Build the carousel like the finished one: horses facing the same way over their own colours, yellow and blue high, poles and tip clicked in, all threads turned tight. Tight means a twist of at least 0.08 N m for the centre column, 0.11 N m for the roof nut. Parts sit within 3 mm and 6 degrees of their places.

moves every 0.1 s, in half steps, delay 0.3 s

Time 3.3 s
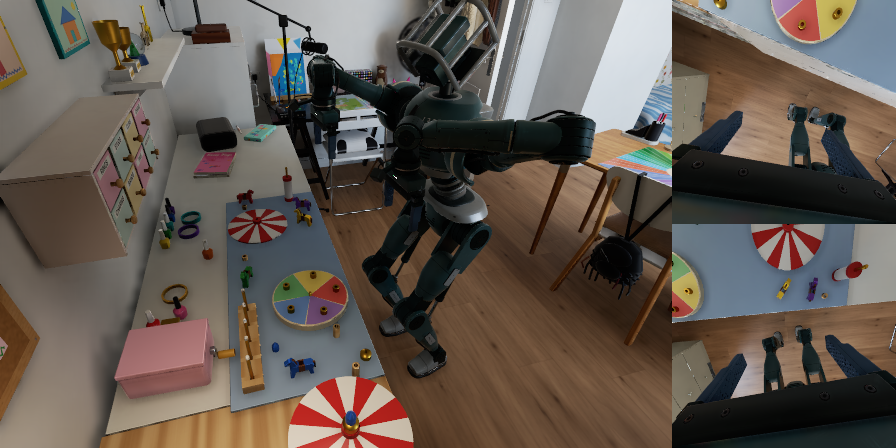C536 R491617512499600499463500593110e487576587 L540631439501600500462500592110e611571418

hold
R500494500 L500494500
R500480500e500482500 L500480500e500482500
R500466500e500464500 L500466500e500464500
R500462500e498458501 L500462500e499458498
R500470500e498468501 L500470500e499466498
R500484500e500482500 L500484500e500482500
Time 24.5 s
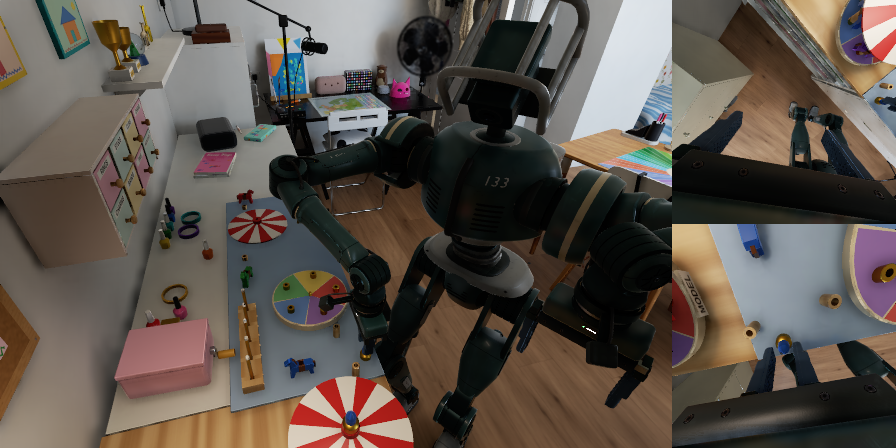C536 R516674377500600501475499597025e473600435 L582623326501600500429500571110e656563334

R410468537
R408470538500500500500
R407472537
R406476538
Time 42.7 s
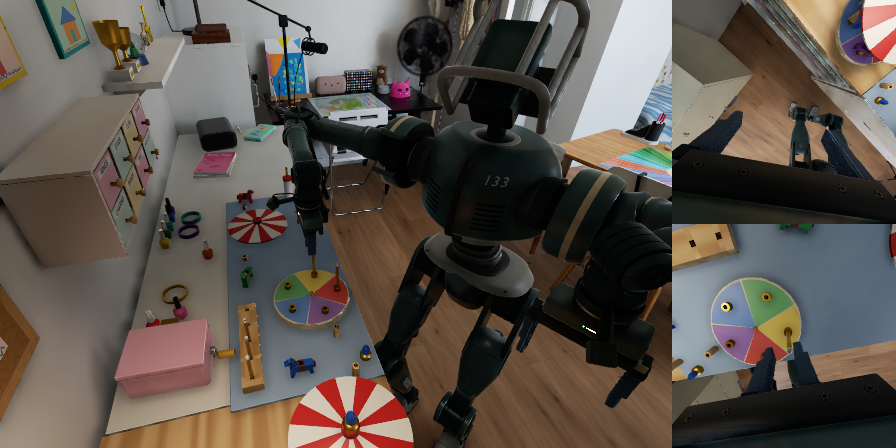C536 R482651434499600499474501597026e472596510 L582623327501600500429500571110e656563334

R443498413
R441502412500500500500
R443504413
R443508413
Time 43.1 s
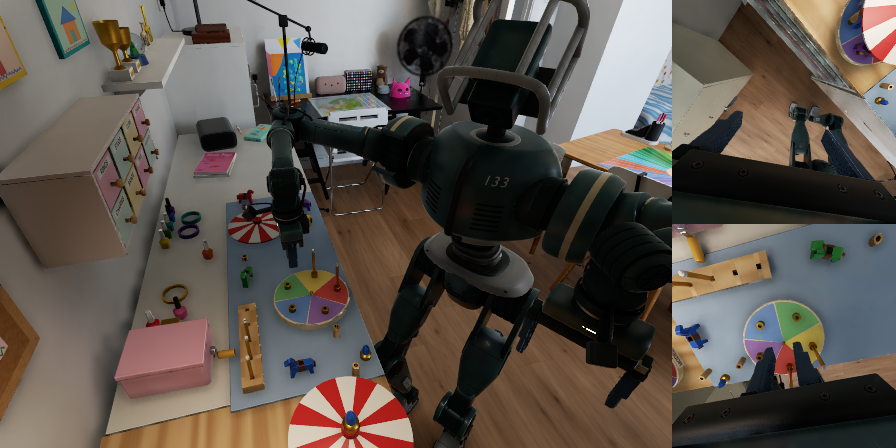C536 R473649419499600500474500597026e466591495 L582623326501600500429500571110e656563334

R442514414
R444520417e502506409
R449526426e506508416
R464534447
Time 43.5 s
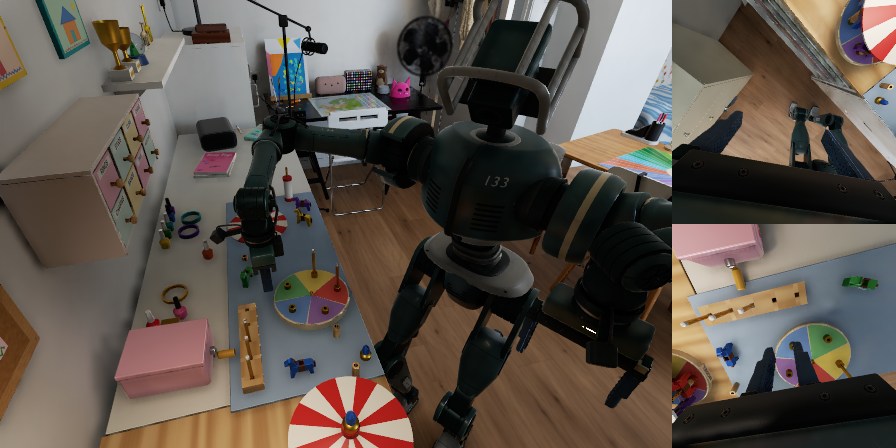C536 R459649398500600500474500597026e463590475 L582623326501600500429500571110e656563334

R479542471
R490552487
R496556498
R498548501
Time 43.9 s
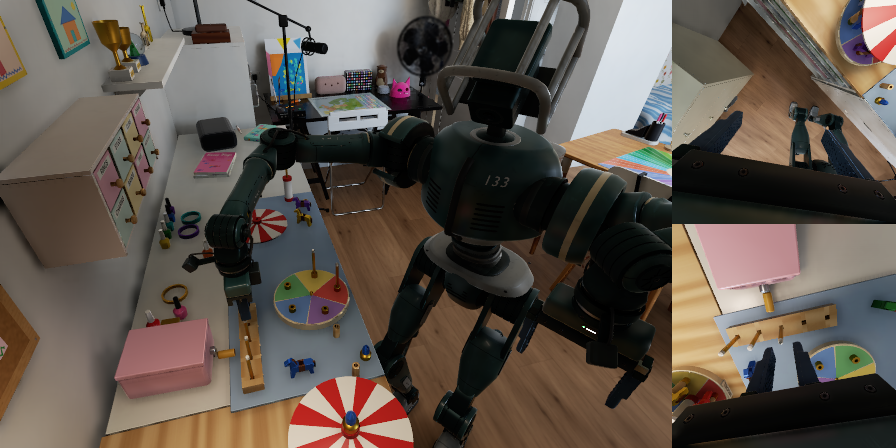C536 R450655384500600500474500597026e465592458 L582623326501600500429500571110e656562334

R499534503500500500500
R500518500
R500504500
hold
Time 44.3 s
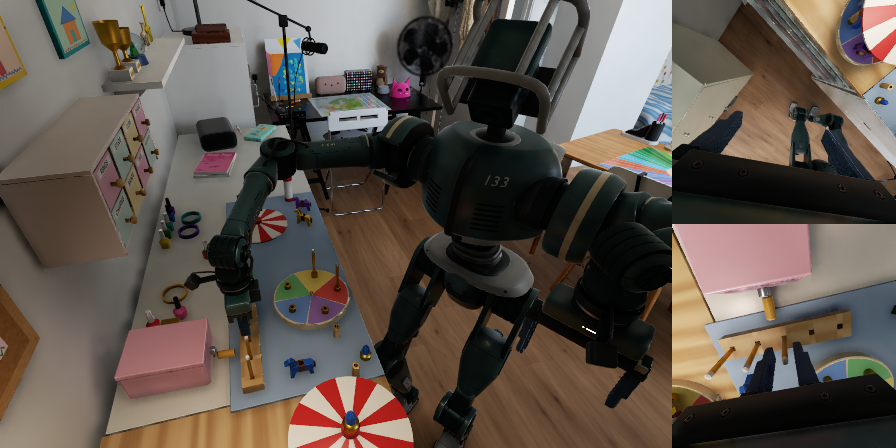C536 R449666383500600500474500597026e465597456 L582623326501600500429500571110e656562334

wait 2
R501502502
R501504502500500500474
R501504502
hold
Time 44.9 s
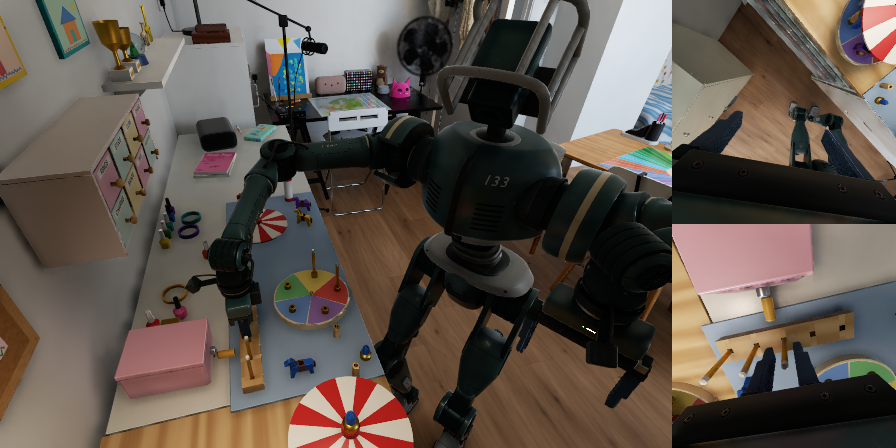C536 R449667383500600500474500597026e465599455 L582623326501600500429500571110e656562334

hold
hold
hold
hold
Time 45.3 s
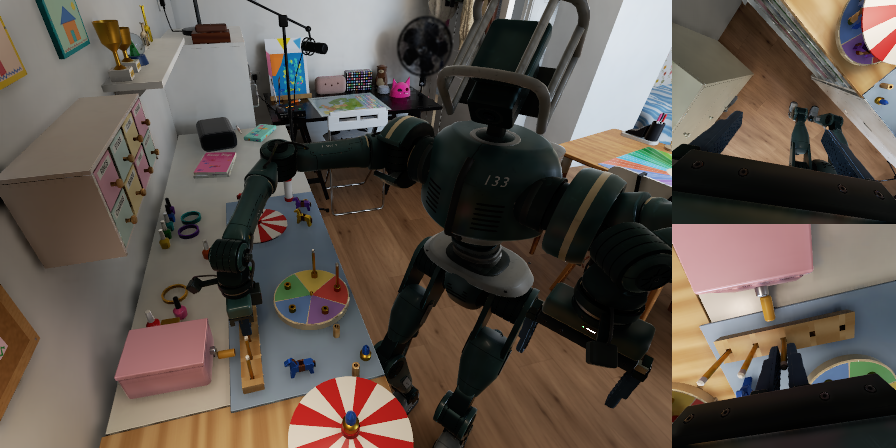C536 R449668383500600500474500597008e465599456 L582623326501600500429500571110e656562334

hold
R500488500
R500474500
R503458501
R509448504
R530450514
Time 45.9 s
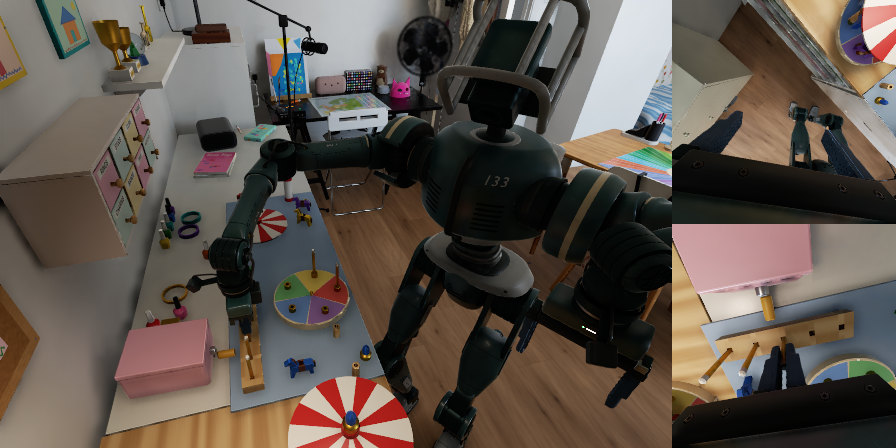C536 R449666383500600500474500597007e465598456 L582623326501600500429500571110e656562334

R554458525
R574466536
R588472542e498476546
R592480546e500476545
